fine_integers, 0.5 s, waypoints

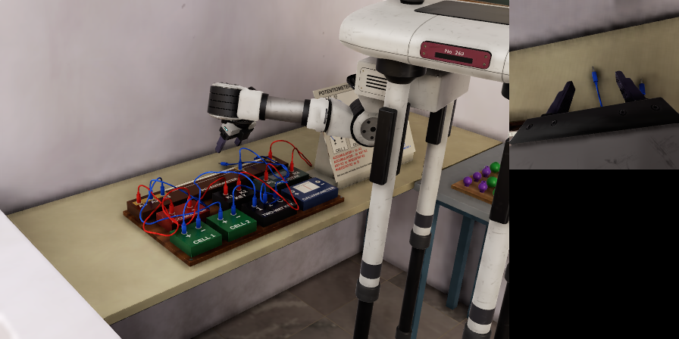R 813 -139 885, 50 -10 -86, -16 -99 2, 76. Base. Camera -393 1315 1676, 54 -72 -42, -79 -61 3
81313,-13931,88469,29590,-2310,8132,7557,0,0,0

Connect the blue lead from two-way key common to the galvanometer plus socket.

82656,-13756,82509,29477,-2017,8792,2649,4,17,1
